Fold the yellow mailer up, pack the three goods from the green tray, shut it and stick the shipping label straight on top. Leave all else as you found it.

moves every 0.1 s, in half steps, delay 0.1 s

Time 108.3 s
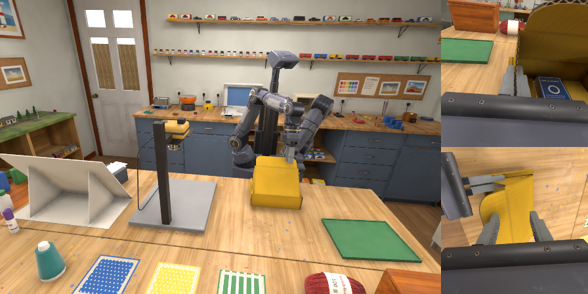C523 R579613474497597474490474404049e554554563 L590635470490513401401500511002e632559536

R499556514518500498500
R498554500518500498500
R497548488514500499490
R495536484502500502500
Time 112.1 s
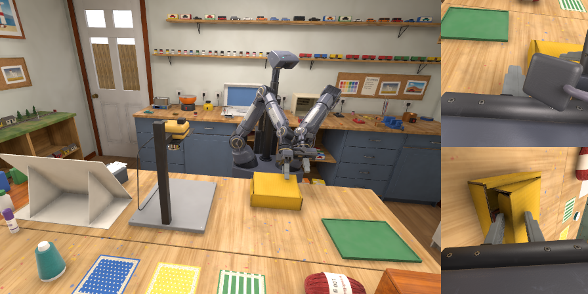C523 R579635475493575434492434425034e566554581 L607626481492555417400500509000e659551575

R497496508534500497500 L530480482537502495500
R499496510534500497500 L526482476536500497500
R501500516534500497500 L524484472536500497500
R500508520532500497500 L520484472535502495500
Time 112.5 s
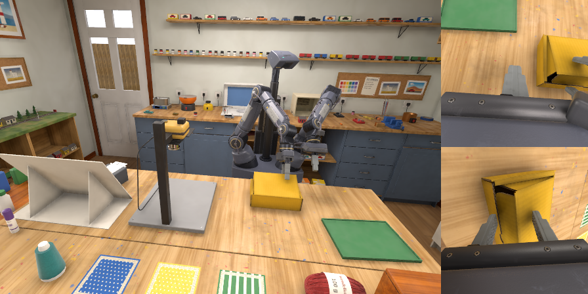C523 R579635477495589455491454412058e557552572 L614622475494575434400500509000e659551575

R500522520530500497500 L518484471535502495500
R500528518526500496500 L516486475530500497500
R501526512518500498503 L509492487518500500500
R499520508508500499500 L502496498
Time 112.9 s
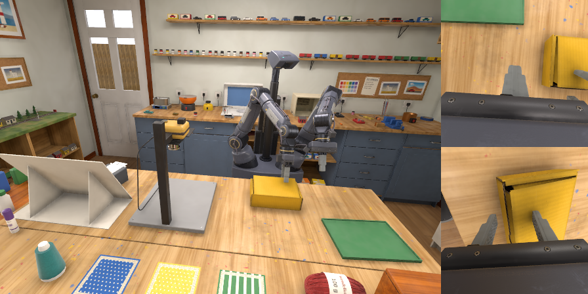C523 R579640480497596472490471405058e556554565 L617619470495587451401500510000e656551567

R499518506506500499500
R500516504
hold
hold
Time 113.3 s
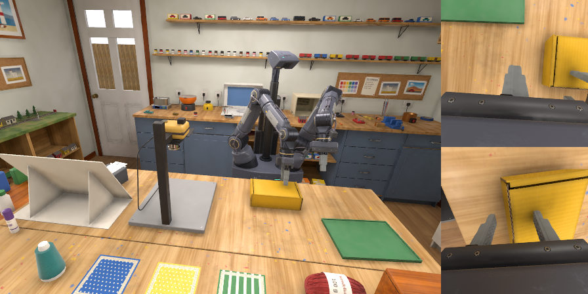C523 R579642480497597474490474404061e556555563 L617619470495587451401500510000e656551567

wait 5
L496498502
hold
hold
hold
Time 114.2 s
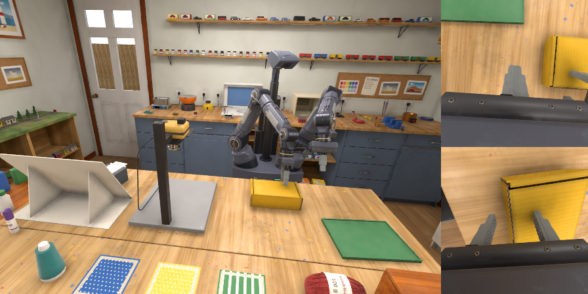C523 R579642480497597474490474404061e556555563 L617619470495587451401500510000e656551566

R499472510e499494514
R493446515500500498460
R457444512491508491460
R415462505481516482460
